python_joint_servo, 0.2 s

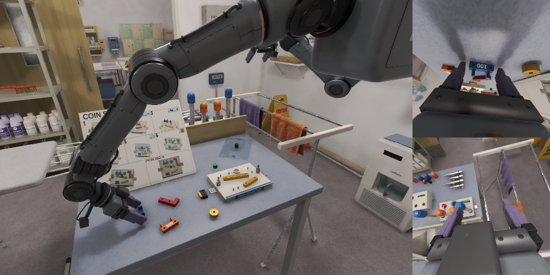R joints 36 5 -31 109 0 -99 32, 608 -71 419, 70 0 -72, 0 -100 0, 94. L joints 31 69 -108 38 -13 71 6, 201 639 25, 6 -62 -78, 100 9 0, 69. Torso joints 676. Base. Camera -359 627 547, 83 -35 -45, -39 -92 -2
right.servo_j([0.620, 0.093, -0.549, 1.899, 0.005, -1.722, 0.552])
right.gripper.move(0.094)
left.servo_j([0.550, 1.203, -1.885, 0.663, -0.225, 1.239, 0.103])
left.gripper.move(0.069)
torso.move(0.676)
base.move(0.000, 0.000, 0.000)

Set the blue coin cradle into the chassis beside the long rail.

left.servo_j([0.689, 1.312, -1.969, 0.858, -0.297, 1.092, 0.062])
